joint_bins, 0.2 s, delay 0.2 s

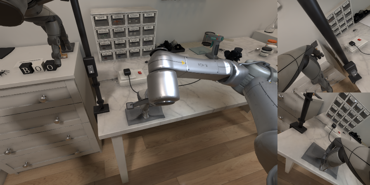R joints 65 56 -49 134 -124 101 -97, 476 -139 29, -2 0 -100, 100 -3 -2, 0, tips 18 43 123, 20 56 124, 7 48 68, -11 47 60. L joints 98 58 -60 123 79 -96 85, 587 99 267, 0 0 -100, -100 0 0, 104, tips 9 10 133, 25 -112 135, 6 -113 135, -11 -113 131. Torso joints 491. Camera 136 -23 449, 73 -20 -65, -27 -96 0

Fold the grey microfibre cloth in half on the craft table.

128 128 128 131 128 130 131 0 128 128 128 128 128 128 128 128 128 128 128 128 128 128 128 128 128 128 128 255 128 128 128 128 128 128 128 128 128 128 128 128 128
